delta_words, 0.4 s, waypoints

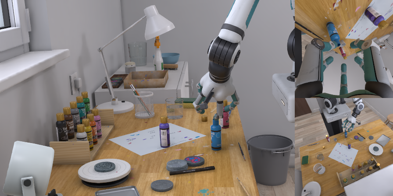R 186 368 1338, -3 76 65, -6 -65 76, 66, tips 0 -41 146, 38 -12 147, 24 33 147, -24 33 147, -39 -13 147. Camera 1268, -2 24 97, 100 6 0

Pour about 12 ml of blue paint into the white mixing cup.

R right 6 away 3 tipaway 1 cw 1 tipleft 1 open 1t500499500i500500500m500500500r500500500l500500500
